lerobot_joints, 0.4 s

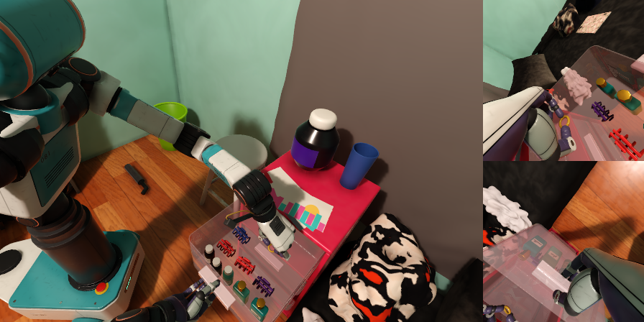R joints 1 26 4 120 59 -58 138, 512 -183 245, 71 71 1, 1 0 -100, 9, tips 15 32 122, 21 60 122, 3 54 123, -13 57 120, -28 61 108. L joints 72 5 -59 78 32 -77 12, 665 -86 284, 2 21 -98, -75 65 12, 1, tips 18 -32 104, 19 -63 105, 7 -33 75, -8 -29 67, -17 -31 60. Torso joints 124. Camera 549 -411 904, 3 74 -67, 100 1 5
{"right_j1.pos": 0.8, "right_j2.pos": 26.2, "right_j3.pos": 3.6, "right_j4.pos": 119.7, "right_j5.pos": 59.3, "right_j6.pos": -57.6, "right_j7.pos": 138.0, "right_grip.pos": 10, "right_thumb_x.pos": 14.9, "right_thumb_y.pos": 32.4, "right_thumb_z.pos": 122.1, "right_index_x.pos": 20.9, "right_index_y.pos": 59.8, "right_index_z.pos": 122.2, "right_middle_x.pos": 3.2, "right_middle_y.pos": 53.6, "right_middle_z.pos": 122.9, "right_ring_x.pos": -12.9, "right_ring_y.pos": 56.7, "right_ring_z.pos": 120.3, "right_little_x.pos": -27.7, "right_little_y.pos": 61.1, "right_little_z.pos": 107.8, "left_j1.pos": 72.5, "left_j2.pos": 5.4, "left_j3.pos": -58.8, "left_j4.pos": 77.9, "left_j5.pos": 32.1, "left_j6.pos": -76.9, "left_j7.pos": 11.9, "left_grip.pos": 2, "left_thumb_x.pos": 17.7, "left_thumb_y.pos": -31.5, "left_thumb_z.pos": 104.4, "left_index_x.pos": 18.6, "left_index_y.pos": -63.2, "left_index_z.pos": 104.7, "left_middle_x.pos": 6.7, "left_middle_y.pos": -32.8, "left_middle_z.pos": 74.7, "left_ring_x.pos": -7.8, "left_ring_y.pos": -29.5, "left_ring_z.pos": 67.4, "left_little_x.pos": -16.9, "left_little_y.pos": -31.2, "left_little_z.pos": 59.8, "t1.pos": 124.3}

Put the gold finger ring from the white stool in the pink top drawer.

{"right_j1.pos": 0.8, "right_j2.pos": 26.3, "right_j3.pos": 3.6, "right_j4.pos": 120.1, "right_j5.pos": 59.2, "right_j6.pos": -58.3, "right_j7.pos": 138.7, "right_grip.pos": 0, "right_thumb_x.pos": 15.8, "right_thumb_y.pos": 51.6, "right_thumb_z.pos": 115.0, "right_index_x.pos": 20.5, "right_index_y.pos": 51.4, "right_index_z.pos": 120.0, "right_middle_x.pos": 3.9, "right_middle_y.pos": 47.6, "right_middle_z.pos": 120.1, "right_ring_x.pos": -12.5, "right_ring_y.pos": 53.5, "right_ring_z.pos": 119.3, "right_little_x.pos": -27.0, "right_little_y.pos": 56.4, "right_little_z.pos": 107.1, "left_j1.pos": 69.9, "left_j2.pos": 1.2, "left_j3.pos": -63.4, "left_j4.pos": 64.6, "left_j5.pos": 26.3, "left_j6.pos": -68.3, "left_j7.pos": 9.0, "left_grip.pos": 0, "left_thumb_x.pos": 17.7, "left_thumb_y.pos": -38.5, "left_thumb_z.pos": 101.5, "left_index_x.pos": 19.1, "left_index_y.pos": -55.1, "left_index_z.pos": 100.6, "left_middle_x.pos": 6.7, "left_middle_y.pos": -32.8, "left_middle_z.pos": 71.5, "left_ring_x.pos": -7.9, "left_ring_y.pos": -29.5, "left_ring_z.pos": 63.4, "left_little_x.pos": -16.2, "left_little_y.pos": -31.2, "left_little_z.pos": 57.4, "t1.pos": 124.3}
